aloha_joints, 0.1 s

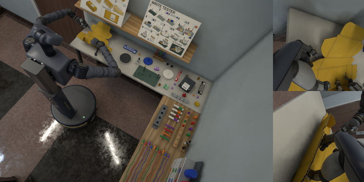R joints 49 38 -64 106 60 -46 -44, 540 -38 819, 53 8 -85, -4 100 7, 57, tips 14 11 125, 23 82 126, 7 83 125, -10 41 66, -22 39 59. L joints 74 33 -88 46 140 -65 33, 648 142 872, -40 -89 -23, -70 13 70, 47, tips 15 -5 124, 15 -90 127, 6 -43 74, -10 -40 66, -21 -39 60. Torso joints 631. Base. Camera -424 -790 2324, 42 9 -90, 44 -89 12
[1.298, 0.571, -1.539, 0.799, 2.444, -1.135, 0.579, 0.49, 0.015, -0.005, 0.124, 0.015, -0.090, 0.127, 0.006, -0.043, 0.074, -0.010, -0.040, 0.066, -0.021, -0.039, 0.060, 0.856, 0.657, -1.116, 1.842, 1.041, -0.803, -0.763, 0.59, 0.014, 0.011, 0.125, 0.023, 0.082, 0.126, 0.007, 0.083, 0.125, -0.010, 0.041, 0.066, -0.022, 0.039, 0.059, 0.631, 0.000, 0.000, 0.000]

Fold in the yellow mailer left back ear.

[1.274, 0.545, -1.522, 0.771, 2.457, -1.087, 0.748, 0.22, 0.016, -0.017, 0.123, 0.016, -0.082, 0.127, 0.006, -0.044, 0.073, -0.010, -0.040, 0.065, -0.021, -0.039, 0.059, 0.851, 0.644, -1.131, 1.812, 1.036, -0.809, -0.770, 0.60, 0.019, 0.011, 0.125, 0.026, 0.084, 0.126, 0.007, 0.082, 0.125, -0.010, 0.041, 0.066, -0.021, 0.039, 0.059, 0.630, 0.000, 0.000, 0.000]
